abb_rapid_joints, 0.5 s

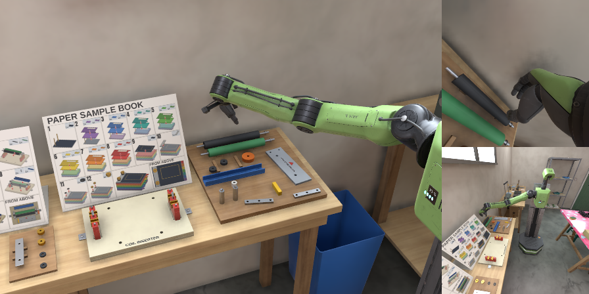R joints 39 61 46 -93 38, 330 -761 127, -44 1 -90, -2 -100 0, 36, tips 15 22 124, 24 73 125, 6 73 125, -10 40 66. Torso joints 662. Base. Camera 850 617 1052, -26 -77 -58, -94 33 -1
MoveAbsJ [39.2,61.1,45.7,-93.3,38.2], vmax, fine, tool0;
g_MoveTo 35.9;
Set_thumb [15.1,21.7,124.1];
Set_index [23.7,72.5,125.2];
Set_middle [6.2,72.6,125.0];
Set_ring [-9.9,40.3,66.2];
Set_torso [661.6];
Set_base [0.0,0.0,0.0];

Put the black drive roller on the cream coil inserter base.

MoveAbsJ [39.4,60.9,45.3,-92.8,38.3], vmax, fine, tool0;
Set_thumb [15.2,21.5,124.1];
Set_index [23.7,72.6,125.2];
Set_middle [6.2,71.9,125.1];
Set_ring [-9.9,40.3,65.4];
Set_torso [650.9];
Set_base [0.2,0.0,0.0];
